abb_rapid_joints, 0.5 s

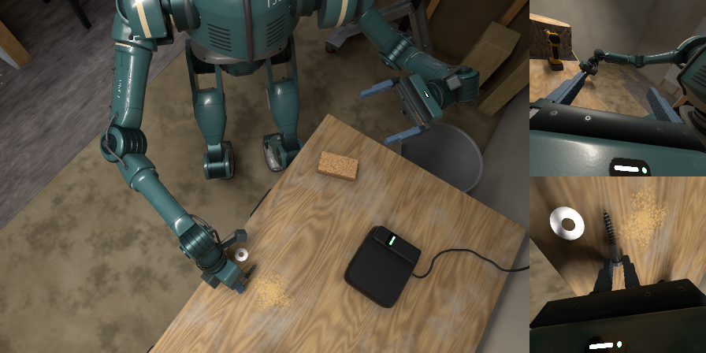R joints 55 22 -56 65 -125 62 -102, 644 -119 22, 41 29 -87, 60 63 49, 19. L joints 4 43 22 114 -53 83 -50, 373 249 297, 19 -98 -7, -98 -19 4, 110. Torso joints 288. Camera 739 -71 954, -38 7 -92, 17 99 1
T_ROB_R: MoveAbsJ [55.4,21.7,-56.3,64.7,-125.3,61.9,-102.3], vmax, fine, tool0;
T_ROB_R: g_MoveTo 18.6;
T_ROB_L: MoveAbsJ [4.4,42.5,22.3,114.1,-52.7,82.6,-49.6], vmax, fine, tool0;
T_ROB_L: g_MoveTo 110.0;
Set_torso [288.3];

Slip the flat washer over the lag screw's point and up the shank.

T_ROB_R: MoveAbsJ [56.1,22.9,-55.9,67.0,-124.7,63.9,-100.8], vmax, fine, tool0;
T_ROB_R: g_MoveTo 0.0;
T_ROB_L: MoveAbsJ [5.2,41.9,19.1,115.3,-55.5,80.0,-49.4], vmax, fine, tool0;
